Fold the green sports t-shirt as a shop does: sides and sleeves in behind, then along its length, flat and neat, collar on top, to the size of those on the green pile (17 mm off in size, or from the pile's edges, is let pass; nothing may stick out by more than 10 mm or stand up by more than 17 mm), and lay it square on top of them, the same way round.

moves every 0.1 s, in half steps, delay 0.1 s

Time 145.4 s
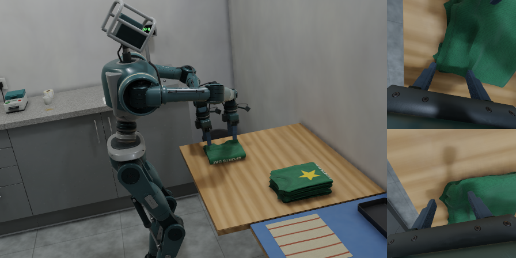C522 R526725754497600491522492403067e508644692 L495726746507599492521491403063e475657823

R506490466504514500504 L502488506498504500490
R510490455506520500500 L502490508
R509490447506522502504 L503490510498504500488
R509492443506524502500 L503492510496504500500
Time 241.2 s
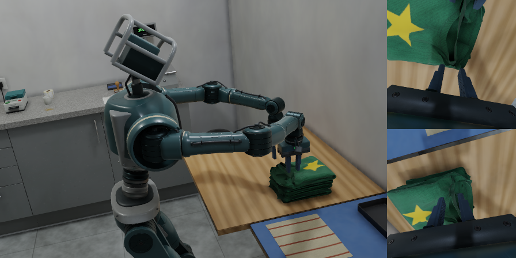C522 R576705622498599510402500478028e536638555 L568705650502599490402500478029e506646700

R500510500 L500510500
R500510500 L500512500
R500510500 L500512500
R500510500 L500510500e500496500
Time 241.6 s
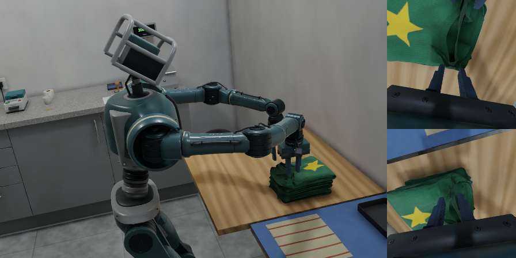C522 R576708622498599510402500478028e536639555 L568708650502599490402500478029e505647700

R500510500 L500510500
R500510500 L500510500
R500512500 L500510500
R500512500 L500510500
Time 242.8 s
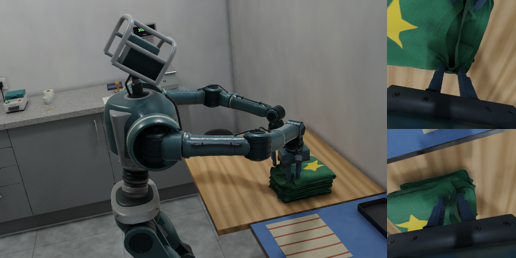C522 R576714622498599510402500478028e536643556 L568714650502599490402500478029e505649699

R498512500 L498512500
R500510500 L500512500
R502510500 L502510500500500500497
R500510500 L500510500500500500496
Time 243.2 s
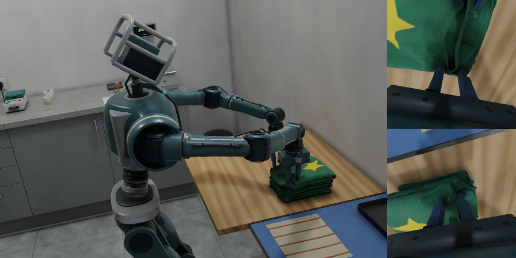C522 R576717622498599510402500478028e536644556 L568717650502599490402500478026e505651699

R500510500 L500510500
R500512500 L500510500500500500503
R500498500 L500500500
hold
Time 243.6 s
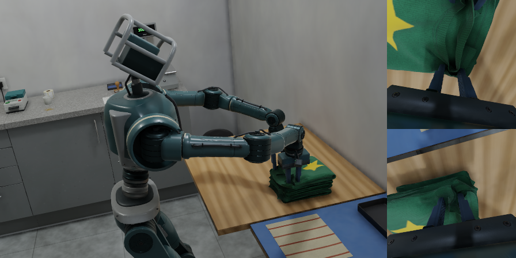C522 R576718622498599510402501478028e536645557 L568718650503599490402500478028e505651699

hold
L500500500
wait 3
R500502500 L500502502
R500504500500500502503 L500504502
R498504500 L498504500
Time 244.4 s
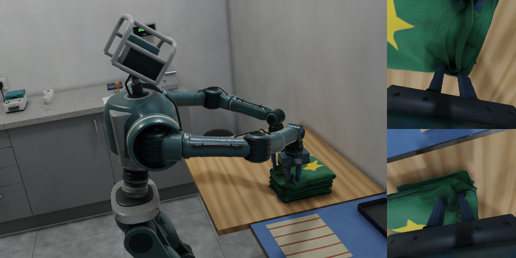C522 R576717622498599510402500478028e536645557 L568718650502599490402500478028e505651699

R496502498500500500505 L494502498500500500507
R494502498 L494502498
R494502498500500500505 L494502498500500500511
R494502498 L494502498
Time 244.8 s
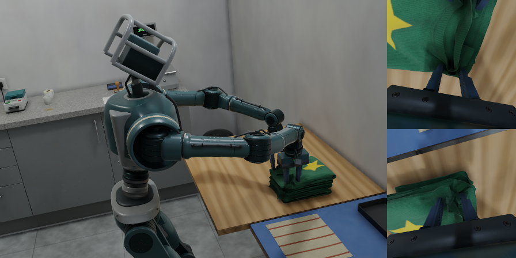C522 R575718622498599510402500478036e536645556 L567718650503599490402500478035e505651700

R496502498500500500505 L494500498500500500505
R494502498 L494500498
R494500498500500500506 L494500500500500500505
R494502498 L494502498
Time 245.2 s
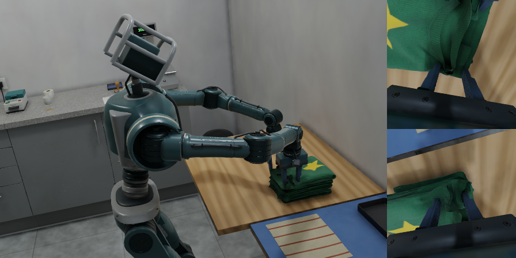C522 R573718622498599510402500478046e536644555 L565718650503599490402501478046e504651701

R496502498500500500505 L494502498500500502506
R494502498 L494502498
R494500498500500502506 L496500498500500500505
R494502498 L494502498
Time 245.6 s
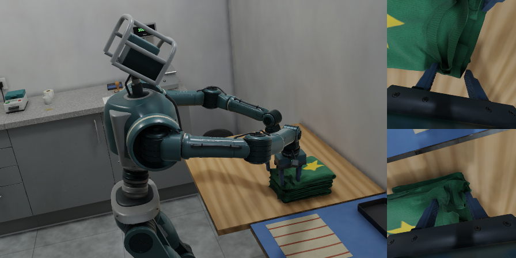C522 R572718621498599510402500478061e536644553 L564718649502599490402500478061e504651702

R494502500500500500505 L494502500500500500506
R494502498 L494502498
R496500498500500500505 L496500498500500500505
R494502498 L494500498
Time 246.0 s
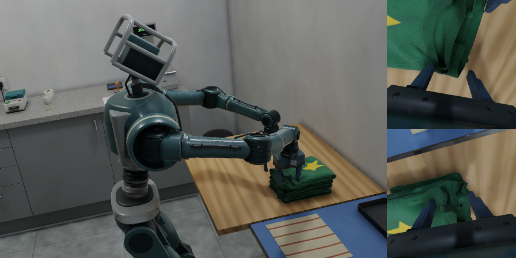C522 R571718621498599510402500478067e535644553 L563718649503599490402500478067e504651702

R494502498500500500504 L494500500500500500504
hold
L500502500
hold
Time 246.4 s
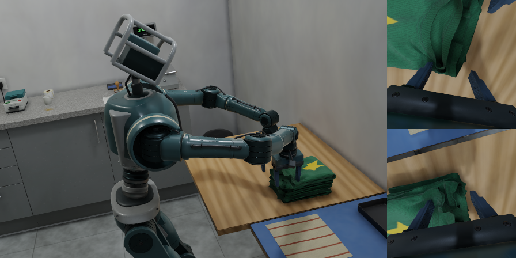C522 R570718621498599511402501478076e535644552 L562718649503599490402501478076e503651703

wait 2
R500496500 L500496500
R500490500 L500490500
R500480500 L500480500
R500474500 L500474498
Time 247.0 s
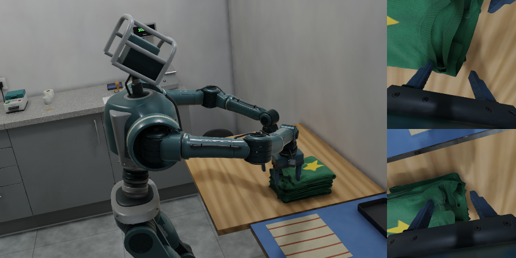C522 R570716621498599510402500478076e535643552 L562717649503599490402500478076e503651703

R502470500 L502470498500500502500
R502470500 L502470500500500502497
R502474500498500502500 L502474500
R500480500498500502491 L502478500500500500493
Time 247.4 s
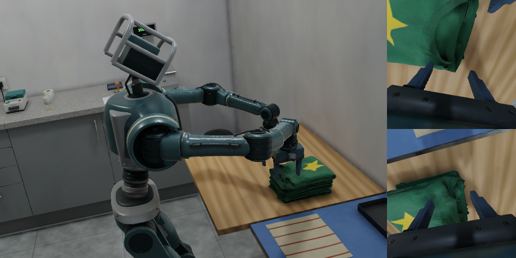C522 R570710621498599510402500478076e536640551 L562710649502599490402500478073e504648704

R504484500 L506484500
R512488499500500500476 L512488499500500502485
R520490501500500502500 L520490501
R524492503500500502476 L526492503500500502476
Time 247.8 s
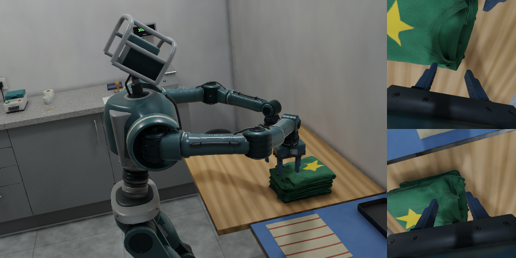C522 R572707621497599510402499478054e536639551 L564707649501599490402499478053e504647703

R528492502500500502500 L530494502500500502500
R530494502500500502475 L532494502500500502475
R530496500498500502500 L534494502500500502500
R528496501498500502485 L532496502500500502485
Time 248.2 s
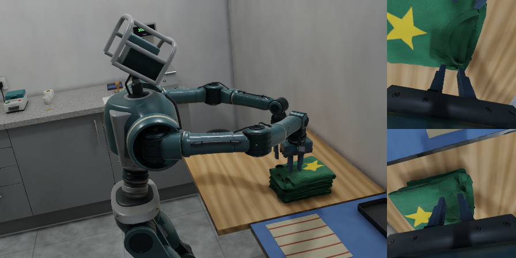C522 R578705621495599510402497478021e536639556 L571705649499599490403497478021e507646697

R524496501500500502500 L526496503
R518498501 L518498501
R512502501 L514502499
R508508502500500500497 L510508499
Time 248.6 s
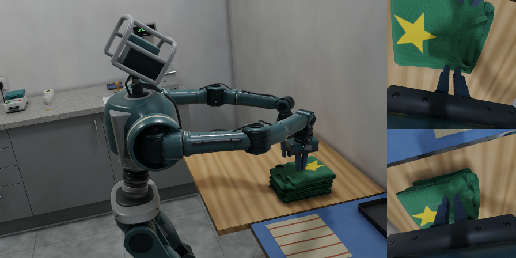C522 R583704621494599509403496478011e536639561 L576705650498599490402496478010e509645690

R508516500 L506514500
R506520500 L506518502500500500497
R504522500 L506522502
R504520500 L504520500
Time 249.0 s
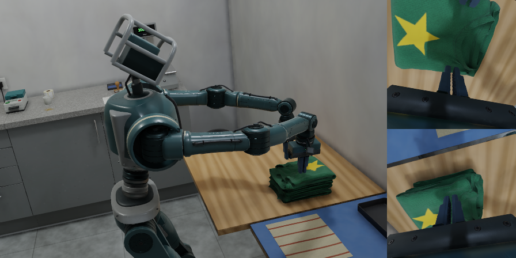C522 R584708621493599509403496478005e536641563 L577708650499599489403496478005e510647687

R504516500 L502516498
R502510500 L502510500
R500506500
L500502500
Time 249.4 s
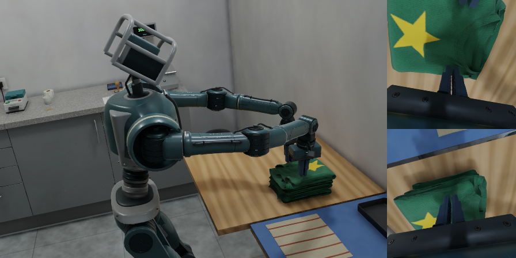C522 R585711621493599509403496478005e536643564 L578711650499599490403496478005e510648685

hold
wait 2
R500504500 L500504500
R500508500 L500508500
R500510500 L500510500
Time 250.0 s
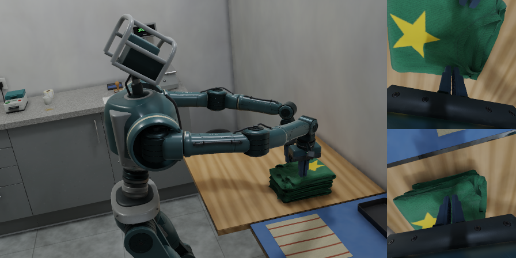C522 R585711621494599509403496478005e536643564 L578711650499599490403496478005e510649685

R500508500 L500510500
R500508500 L500508500
R500508500 L500508500
R500508500 L500508500
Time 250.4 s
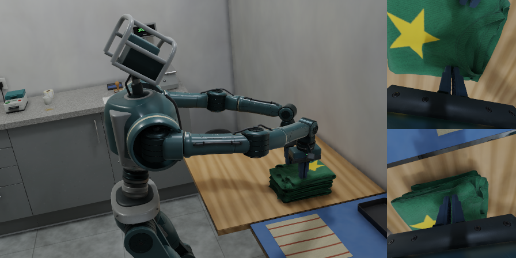C522 R585713621494599509403496478005e535644565 L578713650499599490403496478005e510650685

R500510500500500500497 L500510500
R500510500 L500510500
R500510500500500500505 L500508500
R500508500 L500508500
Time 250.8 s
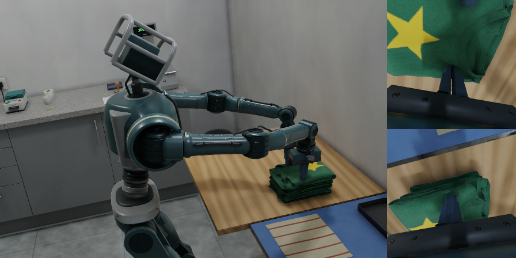C522 R585715621494599509403496478000e535646565 L578716650499599490403496478005e509651684

R500508500 L500510500
R500510500500500500497 L500510500e502498496
R500510500 L500510500
R500510500500500500506 L500510500
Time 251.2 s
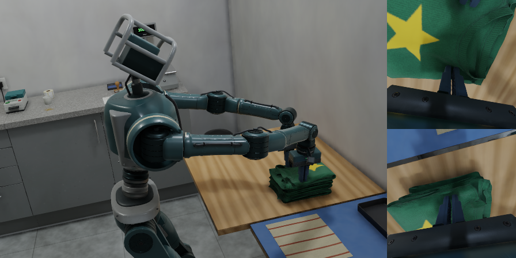C522 R585717621494599509403496478000e535647566 L578718650499599490403496478005e510651683

R500500500 L500500500
hold
hold
hold
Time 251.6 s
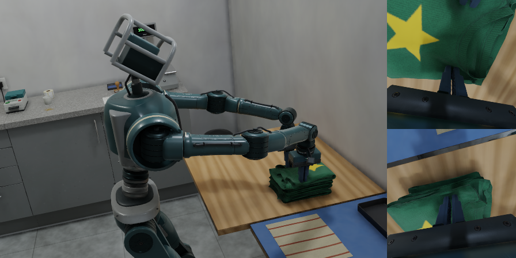C522 R585717621494599509403496478005e535647566 L578718650499599490403496478005e510651683

hold
hold
R502502500500500500497
R500504500500500500503 L500504500
R496504500 L498504500
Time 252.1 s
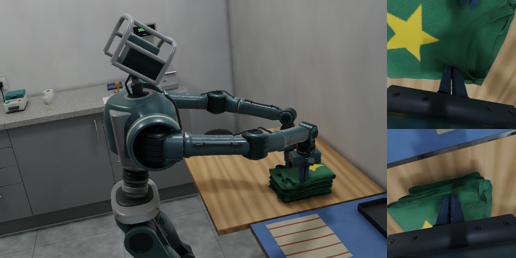C522 R585717621494599509403496478002e535647566 L578718650499599490403496478005e510651684

R494502498500500500507 L494502498500500500508
R494502498 L492502498
R494502498500500500507 L492502498500500500510
R494502498 L494502498
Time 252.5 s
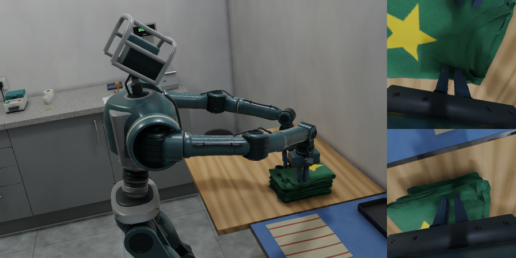C522 R584717621494599510403496478017e535646564 L577718649499599490403497478017e509651685

R494502496500500500507 L494502498500500502507
R492504498 L492502498
R494502498500500500506 L492502498500500500507
R492502498 L492504498
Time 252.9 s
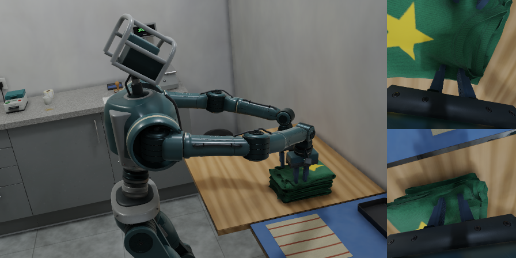C522 R582717621494599510403496478030e535646562 L575718649498599490403496478030e509651687

R494502498500500500507 L494502498500500500506
R494504498 L494502498
R494502496500502500507 L494502498500500500507
R492502498 L492502498
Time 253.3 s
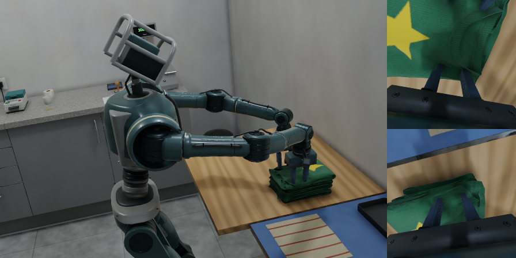C522 R580717620494599510402496478045e535646560 L573718649499599490403497478044e508651690

R494502498500500500507 L494502498498500500507
R494502498 L494502498
R494502498500500500506 L494502498500500502506
R492502498 L492502498
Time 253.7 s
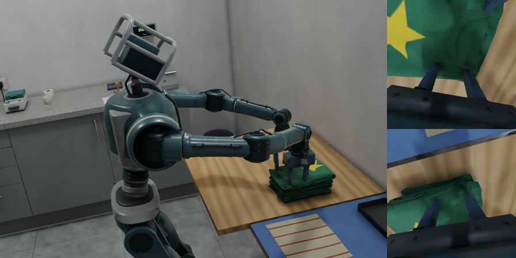C522 R579717620494599510402496478056e535646559 L572718648499599489403496478056e508652691

R494502498500500502507 L492502498500500500507
R492502498 L492502498
R492502498500500500506 L494502498500500500507
R494502498 L494502498
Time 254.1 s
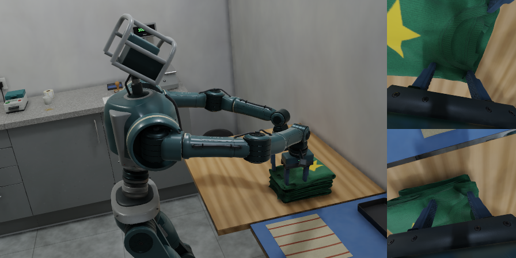C522 R577717620494599510402496478069e536645557 L570718648499599489403497478068e507652693

R494502496498500500507 L494502498500500502506
R492502498 L494502498
R494502498500500502507 L494502498500500500507
R494502498 L492502498
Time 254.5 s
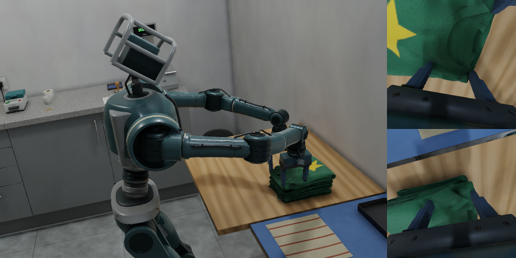C522 R576717619494599509402497478082e536645556 L569718648498599489403496478081e507652694

R494502498500500500504 L494502498500500500504
R496502498 L496502498
hold
R498502500500500502500
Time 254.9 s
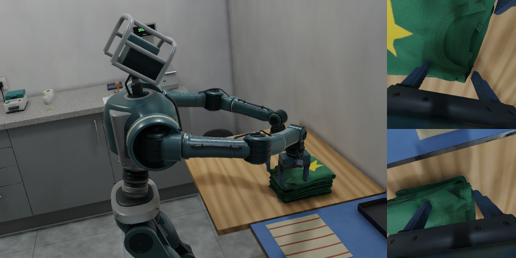C522 R575717619494599509403497478088e536645555 L568718647499599490403497478088e506652695

hold
R500502500
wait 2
R498502500
R496502498 L496502498
R494502498
R494502498 L496502500
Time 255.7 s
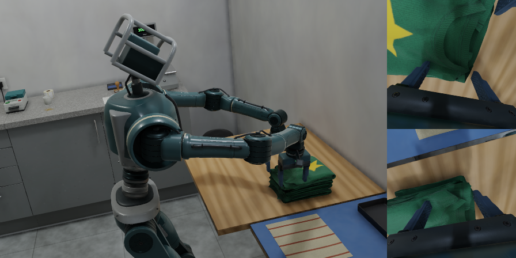C522 R574717619494599509402496478088e535645554 L568718647499599490403497478088e506652695

R494502498 L496500498
L496500498
R496500498 L496502500
R494500498 L496502500
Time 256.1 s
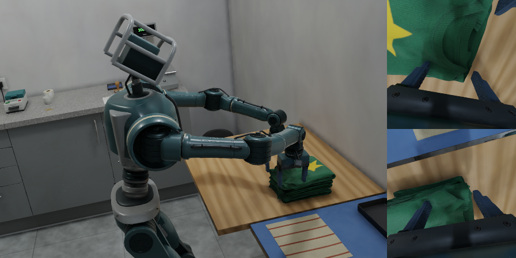C522 R573717619494599509402496478088e535645553 L567717647499599490403497478088e506652696

R494502500
R494502500 L496500498
hold
hold
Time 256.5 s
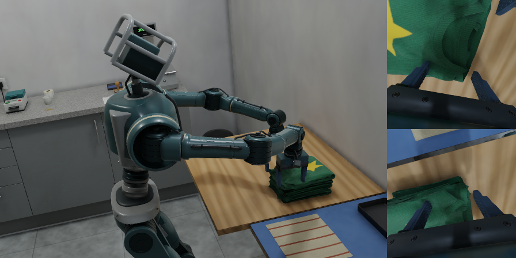C522 R572717619494599509402496478088e535644553 L566717647499599490403497478088e506652697

hold
L500502500
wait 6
R498500500
R496500498 L496500500
R494502498 L496500498
R494502498 L496502498
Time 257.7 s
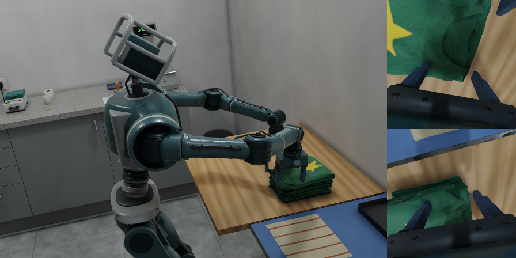C522 R572717618494599509402496478088e535644552 L566717647499599490402497478088e506652697

R496500498
R496500498 L496500500
R496500498 L496500500
R496500498 L496500500
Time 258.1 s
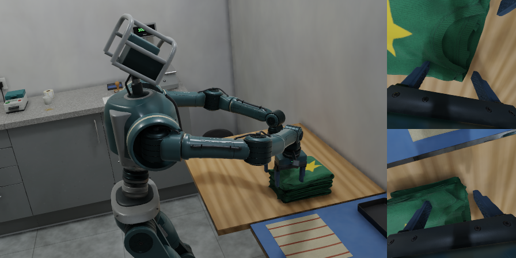C522 R571717618494599509403496478088e535644551 L565717647499599490403497478088e506652697

R494500498 L496502498
L496502498
hold
hold
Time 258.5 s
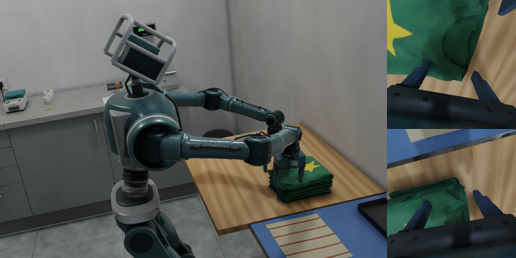C522 R570717618494599509402496478088e535644551 L564717647499599490403497478088e505652698

hold
R498502500
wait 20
R500496500500500500500 L500496500
R500490500500500498500 L500490500500500500500
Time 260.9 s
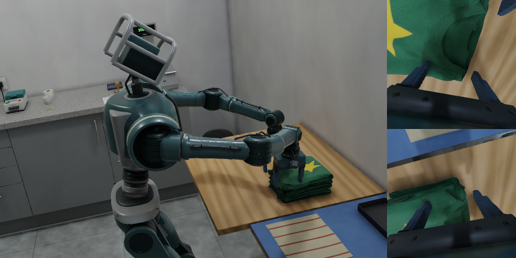C522 R570717618494599509402496478088e535644551 L564717647499599490403497478088e505652698

R502484500500498496500 L500484500500500498500
R502480500500498496503 L502480502502502496503
R502482500502498494500 L502482502502502494500
R502486500502498494504 L502486502502502494500
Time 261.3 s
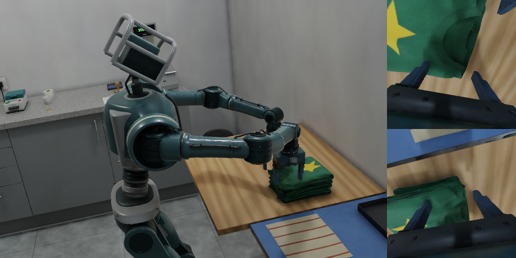C522 R570713618497600509403499477088e535642550 L565714647501600490402499479091e505651699

R506492500500496494500 L504492502502504494500e498488508
R508498500500494492506 L506498504502504492504
R512504499501492490500 L508502506504506492500
R516504497501490490503 L510502507504508492500
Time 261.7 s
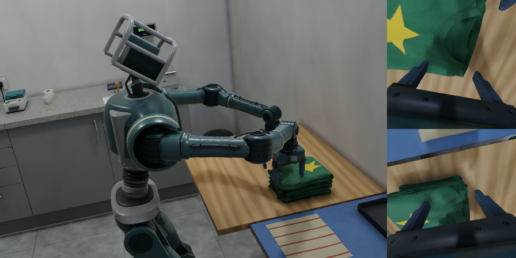C522 R572712618503599510404506473094e535641548 L566713648507599492402506482095e505649701

R518504497501488490500 L512502507503510490500
R520504499499488488500 L513504509505510490505
R518504499499488488500 L513502509505508490500
R516502499502490492503 L510502507504506492500
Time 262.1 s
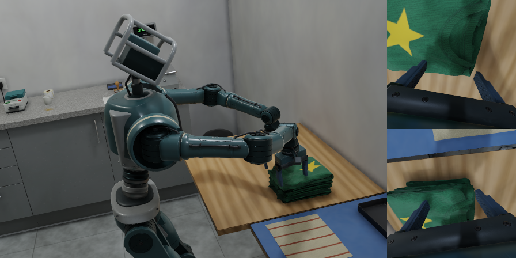C522 R575713617510599511407513465097e535641547 L568713649513599495401512489100e505648702

R514502499500492494500 L508502506502504494500
R510502499500496496500 L506502504502504496500
R504500500500498498500
hold
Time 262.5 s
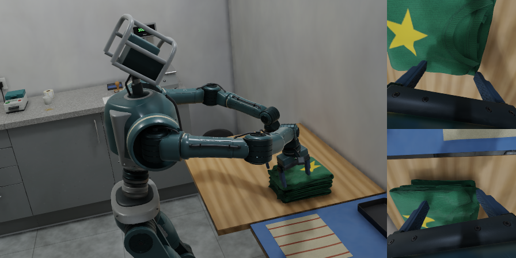C522 R578713617513598512410517461100e535641547 L570713650517598496402517492100e504648702

hold
R500502500
R500506500 L500504500
R500508500 L500508500
R500508500 L500510500
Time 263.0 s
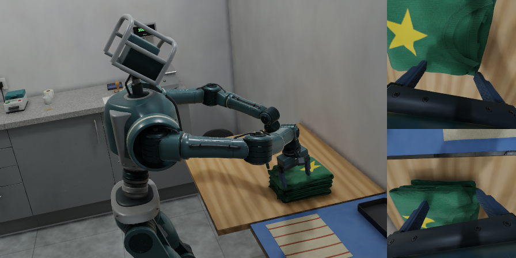C522 R578714617513598511410517461100e535642547 L570714650517598496402517492100e504649702

R500508502 L500508500
R500508502 L500508500
R500508500 L502508500
R500508500 L502510502
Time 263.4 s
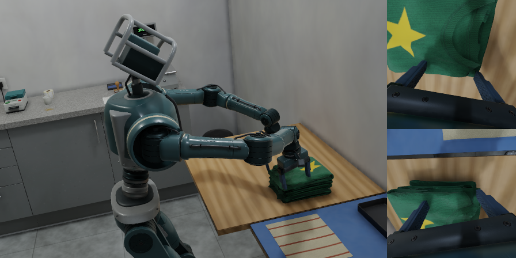C522 R578716617513598511410517461100e535642548 L570716650517598496402517492100e504649702

R500508502 L500508502
R500508502 L500508500
R500508500 L500508500
R500500500 L500500500
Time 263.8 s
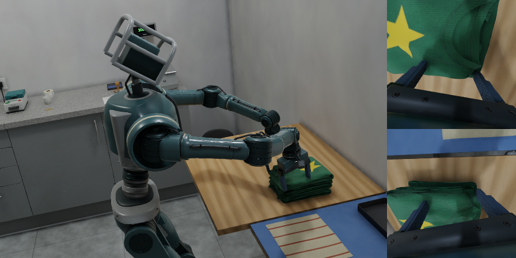C522 R578717617513598511410517460100e535643548 L570717650517598496402517492100e504650702

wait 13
L500500500
hold
hold
hold
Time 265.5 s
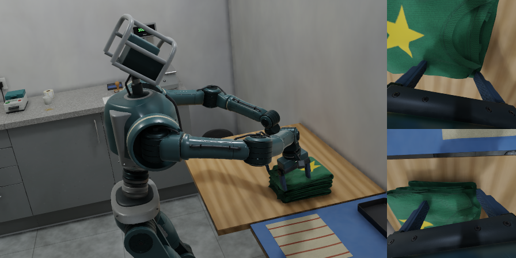C522 R578717617513598511410517460100e535643548 L570717650517598496402517492100e504650702

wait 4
L502500500
R502500500 L504500500
R504502500 L504500500
R504502502 L504502502
R504502502 L504502502
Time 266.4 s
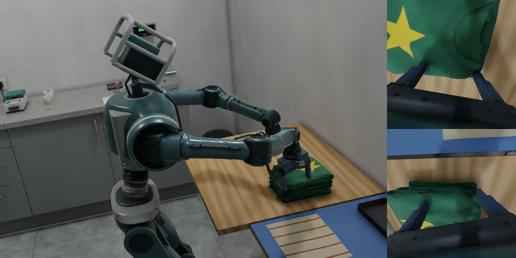C522 R578717617513598511410517461100e535643548 L570717650517598496402517492100e504650701

hold
R504502500 L504500500
L506500502
R504502502
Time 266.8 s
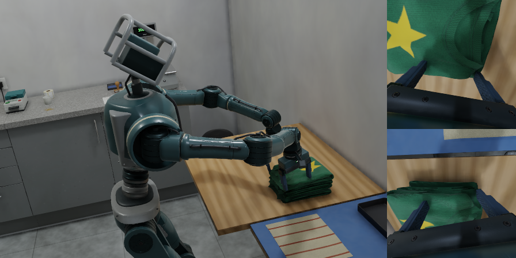C522 R579717618513599511410516460100e535643549 L571717651517598496402516492100e504650701

R506502502 L504502500
L504502500
R504502500 L504502500
hold
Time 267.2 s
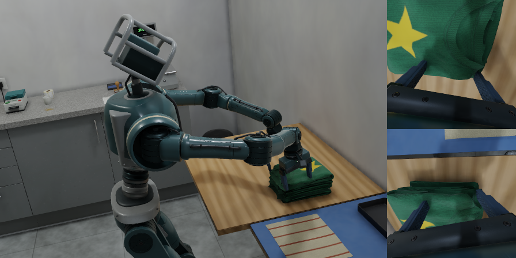C522 R580717618513599511410516460100e535643549 L572717651517598496402517492100e505650700

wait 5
L502502500
hold
hold
R502502502500500500500
R502504502500500502500 L502504500500500502500
R502504500498500504500 L502504500500500506500
